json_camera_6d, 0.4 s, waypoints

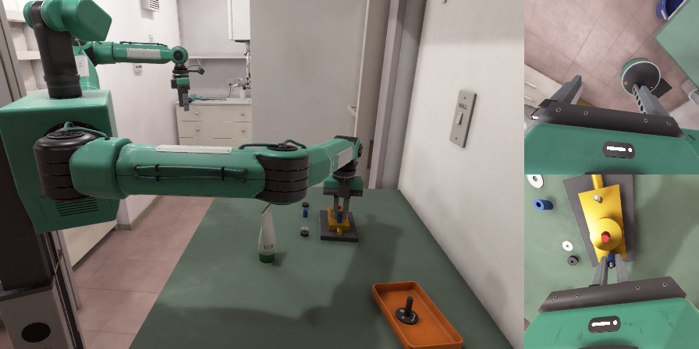R 236 123 987, 1 94 35, 99 4 -13, 15. L -341 -299 1421, 1 93 36, 38 33 -86, 110. Base. Camera 1546, -1 -93 -36
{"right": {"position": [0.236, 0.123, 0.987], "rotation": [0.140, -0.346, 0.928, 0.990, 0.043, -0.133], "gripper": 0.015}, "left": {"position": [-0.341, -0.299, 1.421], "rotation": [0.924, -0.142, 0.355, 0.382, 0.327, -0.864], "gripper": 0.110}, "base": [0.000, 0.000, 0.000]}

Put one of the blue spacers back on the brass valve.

{"right": {"position": [0.236, 0.128, 0.989], "rotation": [0.145, -0.343, 0.928, 0.989, 0.046, -0.138], "gripper": 0.011}, "left": {"position": [-0.341, -0.299, 1.421], "rotation": [0.924, -0.142, 0.355, 0.382, 0.326, -0.864], "gripper": 0.110}, "base": [0.000, 0.000, 0.001]}
